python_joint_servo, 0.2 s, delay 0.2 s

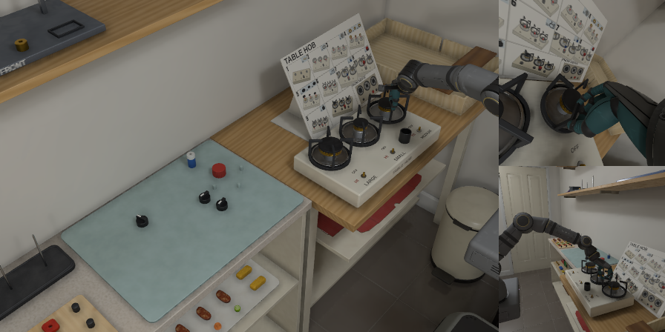R joints -20 40 -37 84 -9 33 57, 609 -124 141, 6 -1 -100, 60 -80 5, 17, tips 13 19 104, 18 65 106, 4 33 101. Torso joints 584. Base. Camera -79 1201 1159, 53 -52 -66, -72 -70 -3
arm.servo_j([-0.357, 0.699, -0.645, 1.461, -0.161, 0.584, 0.992])
arm.gripper.move(0.017)
arm.move_thumb(0.013, 0.019, 0.104)
arm.move_index(0.018, 0.065, 0.106)
arm.move_middle(0.004, 0.033, 0.101)
torso.move(0.584)
base.move(0.000, 0.000, 0.000)

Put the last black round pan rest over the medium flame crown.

arm.servo_j([-0.361, 0.714, -0.648, 1.471, -0.162, 0.561, 1.005])
arm.gripper.move(0.002)
arm.move_thumb(0.017, 0.043, 0.097)
arm.move_index(0.017, 0.041, 0.099)
arm.move_middle(0.004, 0.032, 0.100)
